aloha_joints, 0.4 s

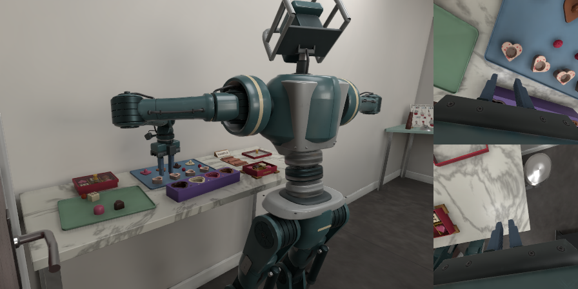R joints 57 84 -61 115 -94 88 23, 365 -396 1000, 0 1 -100, 14 -99 -1, 13. L joints 83 78 -98 119 81 -77 61, 363 343 950, 0 -1 -100, 32 -95 1, 36. Torso joints 465. Base. Camera -606 690 1331, 83 -50 -25, -51 -86 3
[1.446, 1.354, -1.719, 2.078, 1.420, -1.347, 1.073, 0.33, 0.991, 1.460, -1.062, 2.014, -1.646, 1.531, 0.400, 0.12, 0.465, 0.000, 0.000, 0.000]

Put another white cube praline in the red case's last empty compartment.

[1.419, 1.509, -1.680, 1.891, 1.477, -1.328, 0.765, 0.33, 0.991, 1.458, -1.062, 2.014, -1.647, 1.532, 0.400, 0.12, 0.465, 0.000, 0.000, 0.000]
